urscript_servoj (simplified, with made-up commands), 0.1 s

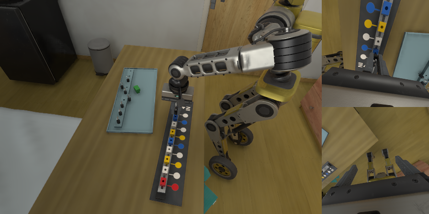R joints 123 18 -87 98 -57 98 -97, 341 -16 300, 0 0 -100, 0 -100 0, 110. L joints 42 121 -68 114 -76 62 -71, 217 531 68, 0 0 -100, 91 41 0, 12. Torso joints 367. Base. Camera -30 984 641, 39 -56 -73, -81 -59 1
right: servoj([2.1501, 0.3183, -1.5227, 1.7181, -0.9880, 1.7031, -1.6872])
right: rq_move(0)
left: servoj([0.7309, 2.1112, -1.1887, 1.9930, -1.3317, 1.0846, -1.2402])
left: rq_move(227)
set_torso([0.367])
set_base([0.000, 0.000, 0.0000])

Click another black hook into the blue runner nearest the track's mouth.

left: servoj([0.7245, 2.1004, -1.1990, 1.9927, -1.3432, 1.0682, -1.2318])
left: rq_move(255)
set_base([0.000, 0.000, 0.0001])
